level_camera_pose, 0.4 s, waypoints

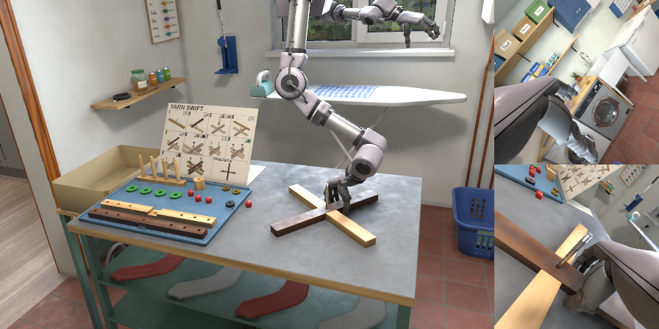R 248 672 1124, 0 100 1, -47 0 88, 55, tips 15 12 124, 24 82 126, 5 83 125, -14 82 122, -35 81 110. L 703 255 1711, 41 91 -10, -63 36 69, 96, tips 15 12 123, 26 -105 124, 5 -106 125, -16 -106 122, -40 -102 103. Base. Camera 691, -3 41 91, 100 7 0
R562668531500600501453500588055t500500500i500500500m500500500r500500500l500500500 L676564678541591490437536569096t500500500i500500500m500500500r500500500l500500500 B500500500

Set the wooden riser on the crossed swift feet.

R562660531500600500453500588052i500499500m500499500r500498500
